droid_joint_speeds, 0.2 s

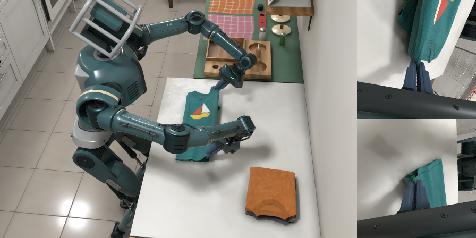R joints 91 22 -111 65 124 -102 -50, 444 -156 858, -62 -1 -78, -78 0 62, 4. L joints 93 32 -114 67 123 -103 -58, 441 239 860, -63 -1 -78, -78 0 63, 4. Torso joints 338. Base. Camera 545 -1289 2177, -14 70 -70, 99 15 -5

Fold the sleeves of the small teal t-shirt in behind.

[-0.13, -0.18, 0.01, -0.43, -0.04, -0.10, -0.22, 0.94, -0.15, -0.21, 0.01, -0.44, -0.02, -0.11, -0.21, 0.94, 0.000, 0.000, 0.000, 0.00]
